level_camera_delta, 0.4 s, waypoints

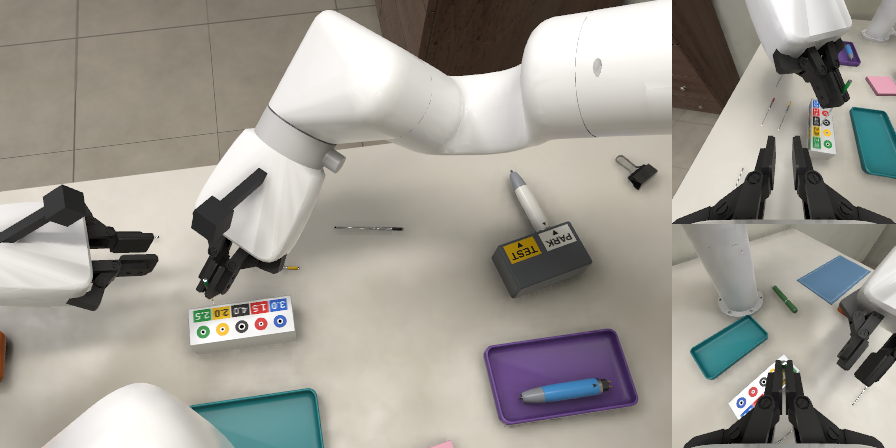R -117 630 235, -50 60 -63, -81 -7 58, 3. L -217 643 261, 82 52 24, 29 -3 -96, 18. Camera 768, 0 91 42, 100 0 0

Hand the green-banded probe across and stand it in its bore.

R479517482510484485497 L469525494498497520500
